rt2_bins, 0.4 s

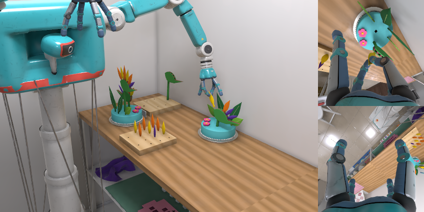R 419 22 604, 0 0 -100, 0 100 0, 126, tips 0 -73 123, 72 0 123, 0 72 123, -72 0 123. L 189 707 208, 28 -2 -96, 1 100 -2, 0, tips 0 4 123, 81 0 120, 0 -7 122, -75 0 121. Base. Camera 1278 -329 738, -77 52 -37, 56 83 -1

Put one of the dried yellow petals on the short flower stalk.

0 128 128 128 128 128 128 0 128 128 128 128 128 128 128 128 128 128 128 128 129 130 127 128 127 129 255 128 128 128 128 128 128 128 128 128 128 128 128 128 128 128
